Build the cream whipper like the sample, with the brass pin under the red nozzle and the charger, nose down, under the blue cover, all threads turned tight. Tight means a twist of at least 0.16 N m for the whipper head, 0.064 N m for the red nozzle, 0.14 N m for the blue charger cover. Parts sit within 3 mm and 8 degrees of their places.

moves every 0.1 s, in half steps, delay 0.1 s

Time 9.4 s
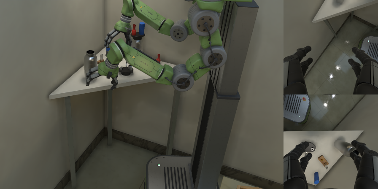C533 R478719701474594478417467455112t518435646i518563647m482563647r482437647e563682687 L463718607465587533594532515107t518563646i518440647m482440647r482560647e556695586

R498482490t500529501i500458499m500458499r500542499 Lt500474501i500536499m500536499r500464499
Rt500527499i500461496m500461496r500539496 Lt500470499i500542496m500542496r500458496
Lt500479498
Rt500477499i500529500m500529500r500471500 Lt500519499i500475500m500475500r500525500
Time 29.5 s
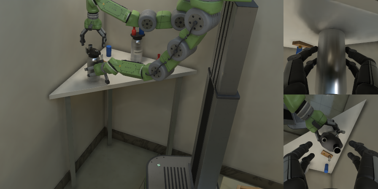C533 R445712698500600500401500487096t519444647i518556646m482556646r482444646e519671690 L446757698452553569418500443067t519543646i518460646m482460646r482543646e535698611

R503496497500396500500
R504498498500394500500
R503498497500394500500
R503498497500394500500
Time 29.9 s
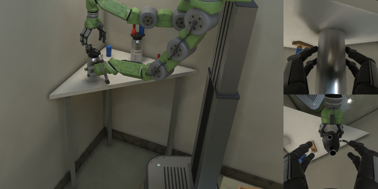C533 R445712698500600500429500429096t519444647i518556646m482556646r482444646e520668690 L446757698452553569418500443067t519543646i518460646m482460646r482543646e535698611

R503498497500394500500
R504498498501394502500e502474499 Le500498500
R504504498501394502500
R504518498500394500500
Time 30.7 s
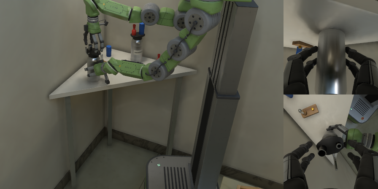C533 R445719698501600500562499422096t519444647i518556646m482556646r482444646e522663690 L446757698452553569418500443067t519543646i518460646m482460646r482543646e535698611

R504538498499470503500
R504518498
R503502497500498500500
hold
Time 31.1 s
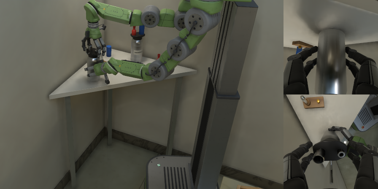C533 R445726698500600499576499435096t519444647i518556646m482556646r482444646e522666690 L446757698452553569418500443067t519543646i518460646m482460646r482543646e535698611

Ri500499500m500499500r500502500
R503496497t500506500i500493500m500493500r500507500
R501492497t500512500i500488500m500488500r500512500
R501492497i500487500m500487500r500513500
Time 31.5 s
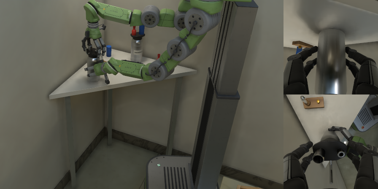C533 R445726698501600500576499435089t519447647i518552646m482553646r482448646e522666690 L446757698452553569418500443067t519543646i518460646m482460646r482543646e535698611

Rt500507500i500494500m500499500r500499500
Rt500500501i500491500m500490500r500509500
Rt500510500i500478499m500476499r500524499
R503496497501530502500t500520498i500465494m500463494r500538494
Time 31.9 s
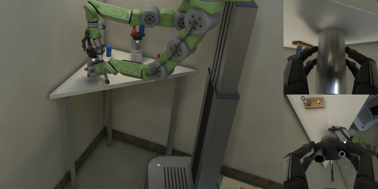C533 R445726698501600500576499435079t519451647i518546646m482548647r482450646e522666690 L446757698452553569418500443067t519543646i518460646m482460646r482543646e535698611

R503496497501574502500t500523497i500465494m500464494r500540493 Li501530494m501530494r501466493
R503496497500604500500i500467494
R502496499500614500500t499521498
R502496499500616500500
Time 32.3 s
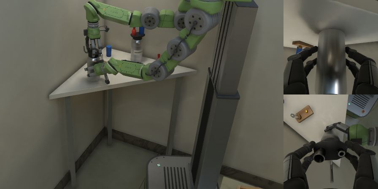C533 R445726698500600500532499405076t519453647i518545647m482547647r482451646e522668690 L446757698452553569418500443067t519543646i518460646m482460646r482543646e535698611

R502496499501616502500 Li501530494m501530493r501466493
R504496498501616502500
R504496498500616500500 Li501530494m501530493r501466493
R504496498500618500500 Li501530494m501530493r501466493
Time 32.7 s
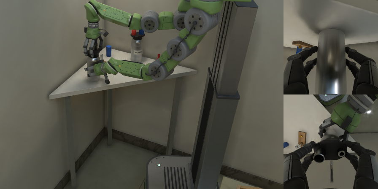C533 R445726698499600499452499412076t519453647i518545647m482547647r482451646e522673690 L446757698452553569418500443067t519543646i518460646m482460646r482543647e535698611

R501496497500616500500e493508499 Li501531494m501530493r501467493
R503496497502616499500 Li501531494m501530493r501467493
R504496498502616499500 Li501531494m501530493r501466493
R504496498500616500500 Li501531494m501530493r501467493
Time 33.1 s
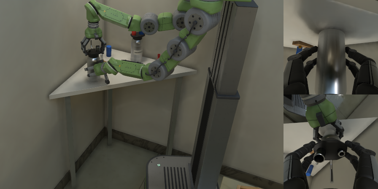C533 R445726698499600500403499476076t519453647i518545647m482547647r482451647e522676690 L446757698452554569418500443067t519543646i518460646m482460646r482543647e535698611

R504494498499616498500 Li501531494m501530493r501467493
R504494498499616498500 Li501531494m501530493r501467493
R503496497499616498500 Li501531494m501530493r501467493
R505496496499598498500 Li501531494m501530493r501467493
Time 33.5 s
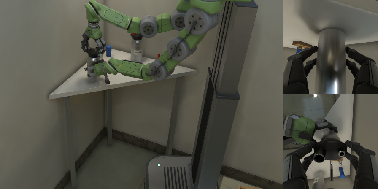C533 R445726698499600501423498563076t519453647i518545647m482547647r482451647e521681690 L446757698452554569418500443067t519543646i518460647m482460647r482543647e535698611

R505496496499572498500e487518501 Li501531494m501530493r501467493e496500502
R503496497499552498500 Li501531494m501530493r501467493
R503496497499544498500 Li501530494m501530493r501467493
R504496498499542498500 Li501530494m501530493r501467493
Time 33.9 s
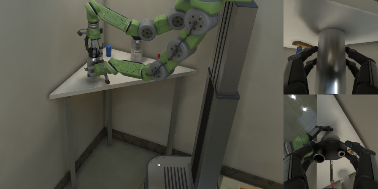C533 R445726698499600502454498589076t519453647i518545646m482547647r482451647e520685690 L446757698452554569418499443067t519543646i518460647m482460647r482543647e535698610

R504496498497532499500 Li501530494m501530493r501467493
Li501530494m501530493r501467493
Li501530494m501530493r501467493
R506496498499500498500 Li501530494m501530493r501467493
